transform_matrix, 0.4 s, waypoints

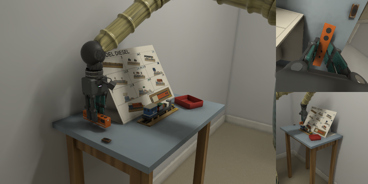R 755 -55 48, 1 -1 -100, 26 97 -1, 25. Camera 268 616 395, 40 -86 -30, -90 -43 1
matrix: -0.965 0.261 0.006 0.755 0.260 0.965 -0.010 -0.055 -0.008 -0.008 -1.000 0.048; gripper: 0.025

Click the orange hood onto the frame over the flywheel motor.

matrix: -0.994 0.114 0.003 0.713 0.114 0.994 -0.005 -0.047 -0.004 -0.004 -1.000 0.110; gripper: 0.016
